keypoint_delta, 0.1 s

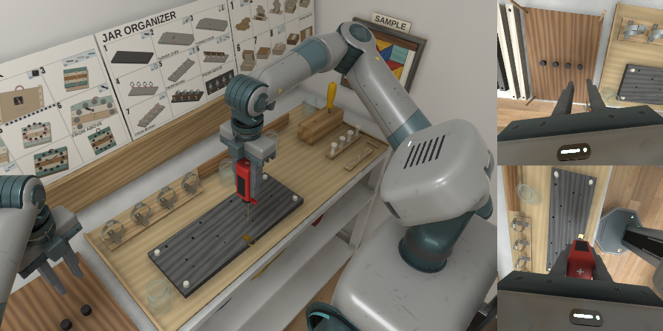R -5 654 627, 0 100 0, 72 0 -69, 42. L -378 701 400, 0 100 0, 51 0 86, 31. Base. Camera 887, 0 68 73, 100 0 0

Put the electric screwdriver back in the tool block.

R522476542529500472470500528 L500500500 B500500500
